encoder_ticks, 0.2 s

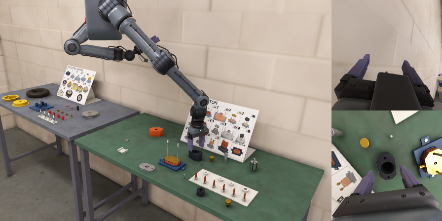R joints 44 27 -85 39 -47 -11 -18, 463 -324 921, 0 0 -100, -92 -40 0, 72. L joints -52 -6 1 138 -7 35 -4, 328 233 1445, 86 0 51, 0 -100 0, 94. Torso joints 787. Base. Camera 13 -1630 1640, 19 92 -35, 98 -20 2
2544,2351,1079,2491,1515,1918,1845,72,1454,1978,2061,3616,1964,2447,2001,94,787,0,0,2048

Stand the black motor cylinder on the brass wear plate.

2540,2334,1076,2458,1527,1924,1838,72,1454,1978,2061,3616,1963,2447,2002,94,787,0,0,2048
